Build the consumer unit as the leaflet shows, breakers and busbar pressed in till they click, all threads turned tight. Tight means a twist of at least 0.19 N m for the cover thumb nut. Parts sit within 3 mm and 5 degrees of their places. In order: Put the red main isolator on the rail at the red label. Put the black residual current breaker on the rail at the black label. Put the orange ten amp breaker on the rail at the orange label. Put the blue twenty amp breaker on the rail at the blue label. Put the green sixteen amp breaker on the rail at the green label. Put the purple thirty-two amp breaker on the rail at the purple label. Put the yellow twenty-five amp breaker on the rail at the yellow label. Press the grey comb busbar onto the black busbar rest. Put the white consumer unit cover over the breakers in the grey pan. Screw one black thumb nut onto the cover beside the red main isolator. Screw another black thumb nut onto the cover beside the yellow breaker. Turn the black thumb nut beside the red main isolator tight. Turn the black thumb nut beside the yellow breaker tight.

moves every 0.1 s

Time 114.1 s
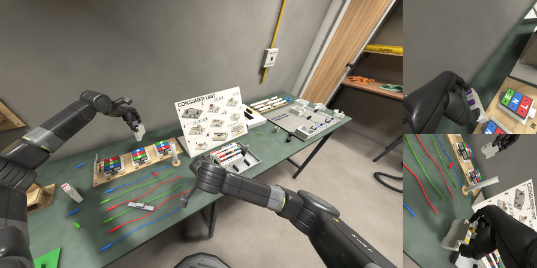C540 R501624328532591527436500577034t515515624i515584625m506544574r490541566l479539560e576602282 L418601384521598500500500400027t515484624i515429625m507455562r490458556l478458551e381568287 E510539

Rt500508500i500488500
Rt500499500i500499500
Rt500503499i500496499m500500499r500500498l500500499
Rt501510498i501490498m500500497r500500497l501500497 L502490498
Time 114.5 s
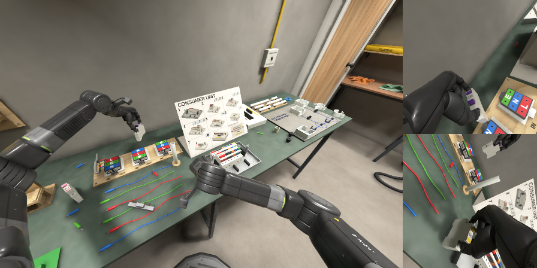C540 R501625328532591527436500577026t515519624i515576625m506544573r490541565l479539559e576602283 L418601384521598499500500400027t515484624i515429625m507455562r490458556l478458551e381568287 E510539

Rt501513498i501487498r500500497 L504476497500502500500
R501497499t501515497i501485497m500500497r500500497l501501497 L512460494500503500500
R501494499t501516497i501484497m500500497r500500497 L523450488500504500500
R501485499m500500497r500500497l500500498 L537451481500505500500
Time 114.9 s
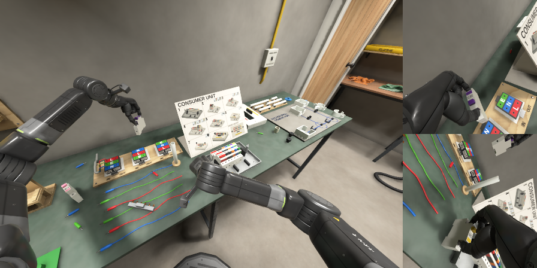C540 R501624328532591527436500577024t515520624i515575625m506544569r490541561l479540555e576601283 L424586382521598499495500400027t515484624i515429625m507455562r490458556l478458551e382565289 E510539

R501472498m500500497r500500497l500500498 L548460475500505500500
R507457499m500500497l500500498 L556473471500506500500
R517446501m500500497r500501497l500501498e508469516 L560482469500506500500e507495510
R531444503e524460515 L561490467500507500500
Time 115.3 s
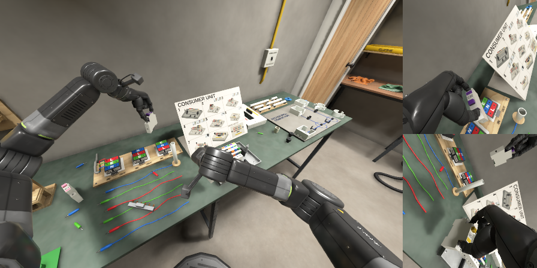C540 R504610328532591527436500577024t515520624i515575625m506544566r490541559l479540553e577595287 L442577372521598498489500401027t515484624i515429625m507455562r490458556l478458551e385563293 E510539

R544447503m500501497l500501498e534462507 L562494466500507500500
R552455503r499501498e539473497 L561498466500507500500
R556459503e541479490 L562499466500508500500
R558462504 L560501466499508500500
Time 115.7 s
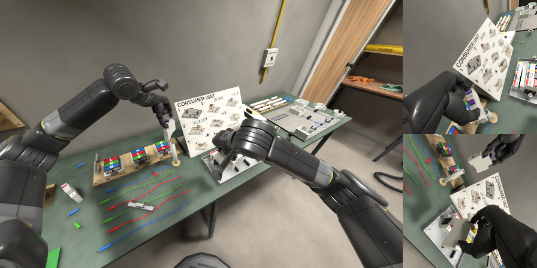C540 R525590330532591527436500577025t515520624i515575625m506545563r490542556l478541551e591583287 L468576358520598496478500402027t515484624i515429625m507455562r490458556l478458551e390563299 E510539

R559463504 L560503465499508500500
R560465505 L560505465500508499500
R560466504 L560506464500508499500
R561465504 L560506464500508500500
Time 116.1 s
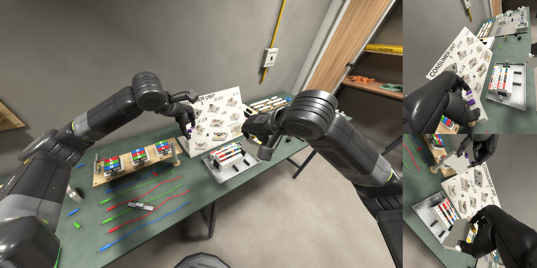C540 R548577332532591527436500577025t515520624i515575625m506545563r490542556l478541551e607576279 L491579344520598493468500405027t515484624i515429625m507455562r490458556l478458551e402565307 E510539

R559464504 L559507464500508500500e541501521
R558464504 L559509464500508500500
R556464504 L557511464500507500500
R548467503 L557513463500506499500
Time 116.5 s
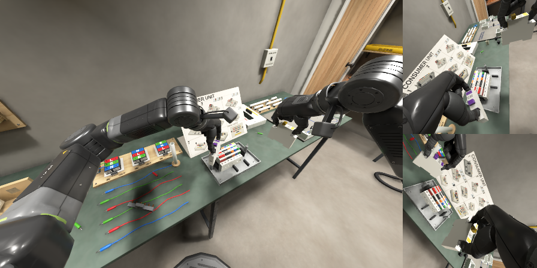C540 R568565334532591527436500577025t515520624i515575625m506545563r490542556l478541551e617569269 L511583332518598492459500409027t515484624i515429625m507455562r490458556l478458551e419566315 E510539

R536473502 L556515463500505499500
R522482501t500516497r500501499l500501500 L553520464500505500500
L548525467500505500500
L537528474500504499500e534512500
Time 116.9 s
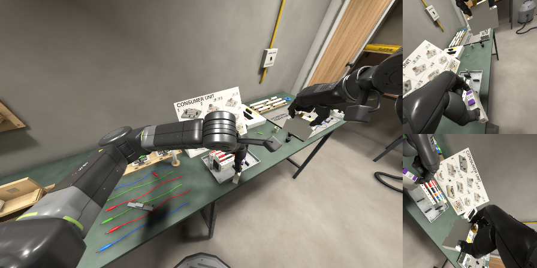C540 R578558335532591527436500577025t514520624i515575625m506545563r490543556l478542551e620565266 L535592317518598490452500412027t515484624i515429625m507455562r490458556l478458551e439570318 E510539

R497499499 L522528482500503499500e518513498
L509521491500502499500
L502511497
hold
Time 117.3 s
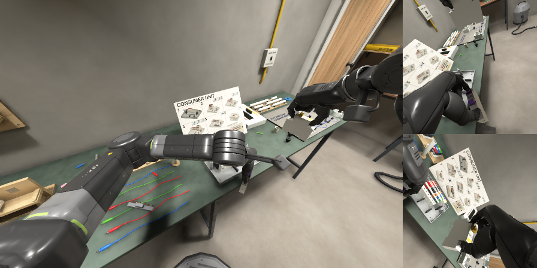C540 R578558335532591527436500577025t514520624i515575625m506545563r490543556l478542551e620565267 L539599314518598489450500413027t515484624i515429625m507455562r490458556l478458551e444574318 E510539

Lt500484498r500499500
L499498499
hold
hold
R497498499 L498498499
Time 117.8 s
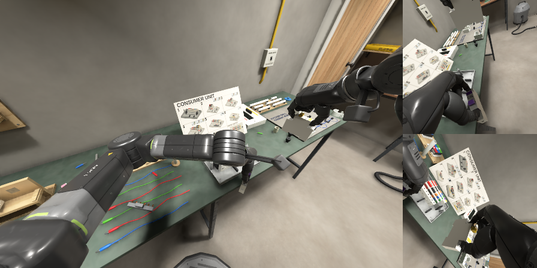C540 R578558335532591527436500577025t514520624i515575625m506545563r490543556l478542551e620565267 L539599314518598489450500413027t514484624i515429625m507455562r490457556l478458551e444574318 E510539

R496498499 L497498499
hold
hold
hold
